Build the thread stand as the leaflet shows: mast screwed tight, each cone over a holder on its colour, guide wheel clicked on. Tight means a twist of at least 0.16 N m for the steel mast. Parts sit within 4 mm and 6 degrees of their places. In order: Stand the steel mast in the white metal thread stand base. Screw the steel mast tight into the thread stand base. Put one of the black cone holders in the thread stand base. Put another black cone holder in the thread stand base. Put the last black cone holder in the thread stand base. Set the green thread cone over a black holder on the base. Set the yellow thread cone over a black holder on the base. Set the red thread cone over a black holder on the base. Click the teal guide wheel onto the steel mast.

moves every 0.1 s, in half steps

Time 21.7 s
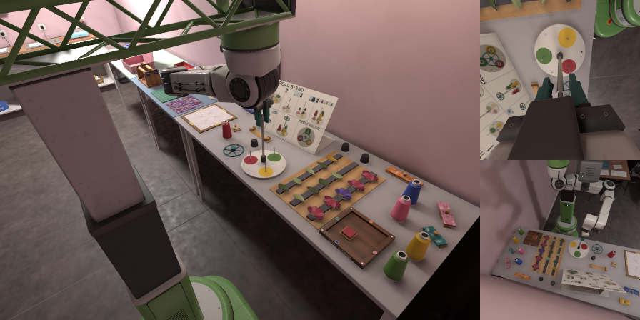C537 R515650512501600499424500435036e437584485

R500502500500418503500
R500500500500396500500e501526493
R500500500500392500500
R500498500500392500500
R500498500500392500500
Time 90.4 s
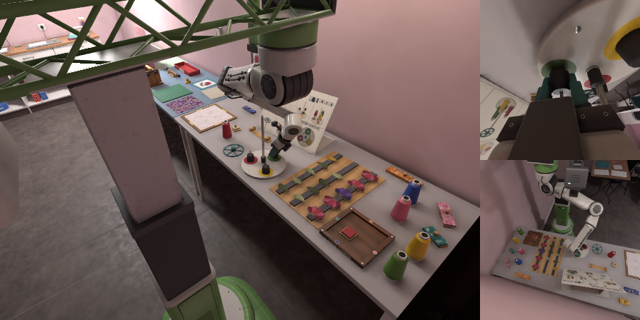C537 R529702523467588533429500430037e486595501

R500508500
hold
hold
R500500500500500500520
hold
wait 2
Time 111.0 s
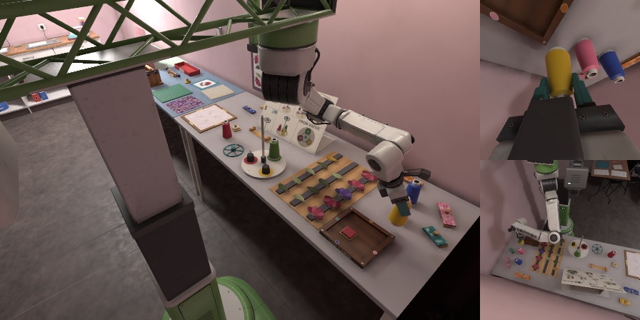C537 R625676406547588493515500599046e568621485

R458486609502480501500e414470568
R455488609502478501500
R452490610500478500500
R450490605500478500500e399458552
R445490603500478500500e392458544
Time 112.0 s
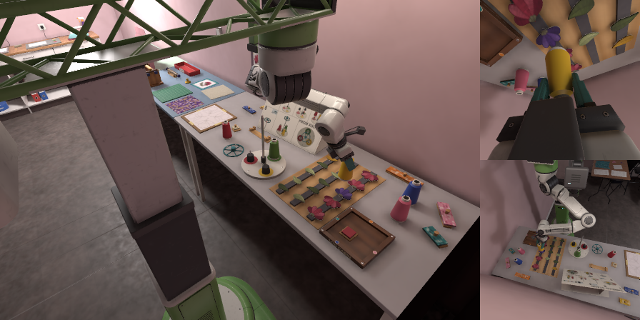C537 R594670459546588511477500597046e513597508

R410488576499478502500e376436490
R407488570500480500500e379434477
R402488563500480500500e383430467
R399488558500478500500e387430457
R396488552500478500500e390426446
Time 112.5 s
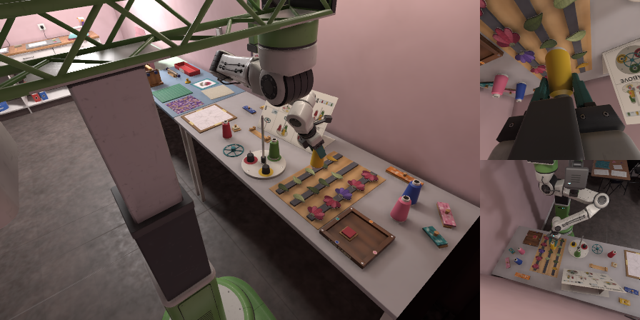C537 R568667476543588520458500591046e481580502

R394490545500478500500e401424440
R391490543502478501500e406424434
R391492540500478503500e418424426
R391492540500480500500e427422423
R391494540500480500500e441426425
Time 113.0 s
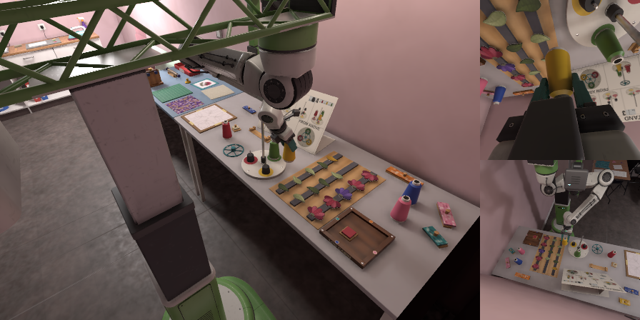C537 R540664487538588528441500581046e457560483

R388498540500478500500
R393508537500478500500
R414518531500484500500
R441528522502488501500
R470530511
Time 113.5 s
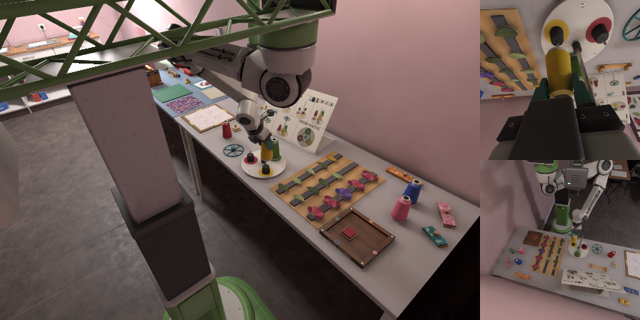C537 R518669495533588533430500571046e449550470

R489522504
R500512500
hold
hold
hold
hold
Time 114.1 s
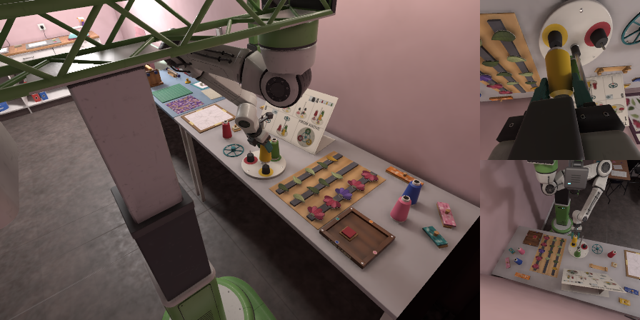C537 R517671495533588533430499571046e448553469

R502516501
R502534501
R502550501e494556500
R500558500e494564498
R501558498e497560500
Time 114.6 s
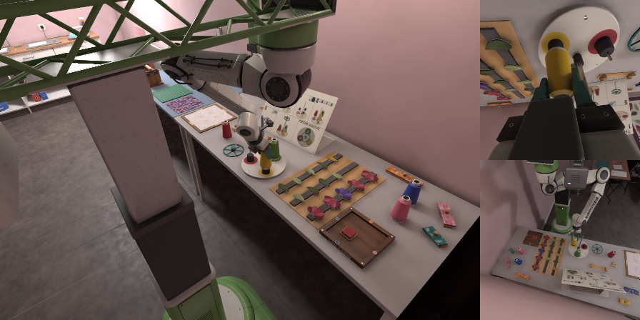C537 R517683495533588533430500571046e447563470

R501548498e503548503
R498532499e503532500
R498520499e500520497
R500510500e500510500
Re500504500
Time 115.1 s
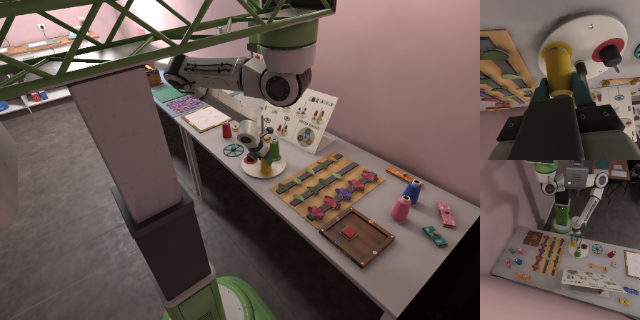C537 R518689495533588534430499571046e447571470

hold
hold
R500500500498500499517
hold
hold
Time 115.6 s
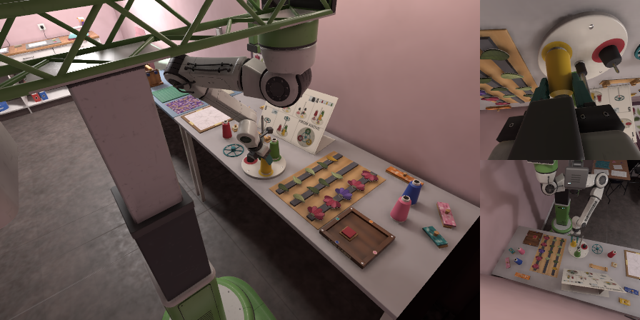C537 R517689495534588533430500571046e447571470

hold
hold
hold
hold
hold
R500472500
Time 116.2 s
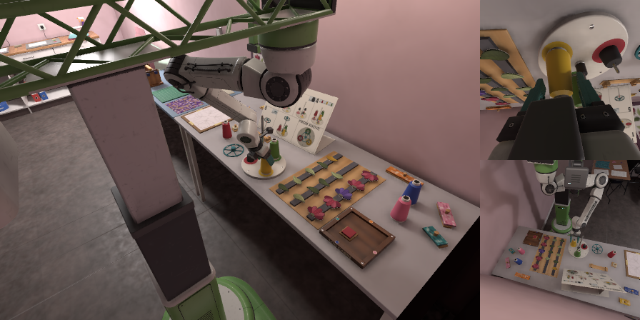C537 R517690495534588533430500571063e447571470

R500442500500498500500
R497416503502486501500e490436481
R496402505500474500500e486434467
R495392509500468500500e488422465
R496388517500466500500e495420469
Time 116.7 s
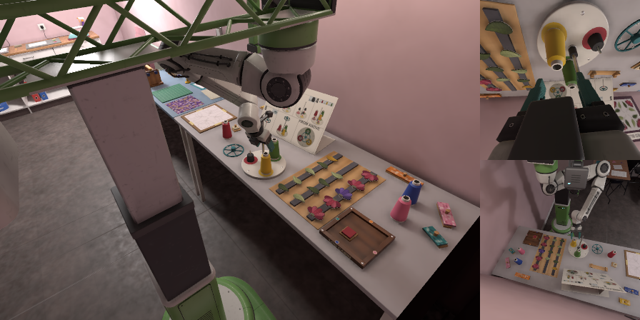C537 R517668496528588538420500559063e445554465

R495392527500464500500e493432462
R491394537500464500500e493444457
R487402555500464500500e498454466
R486414570500464500500e499472480
R482438591501464498500e506488505
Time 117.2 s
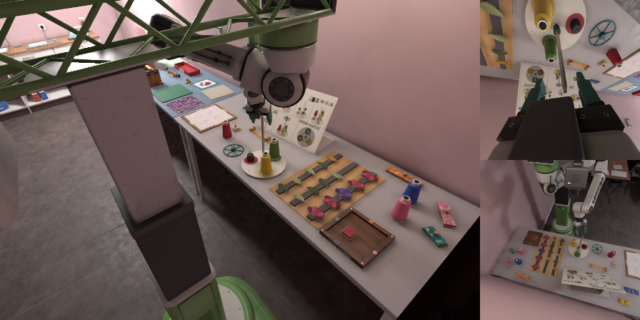C537 R514644506515589544406500534063e445540457

R479460604501464498500e516494530
R475480611500464500500e523504547
R472492611500464500500
R463498609500464500500
R455498607502464501500
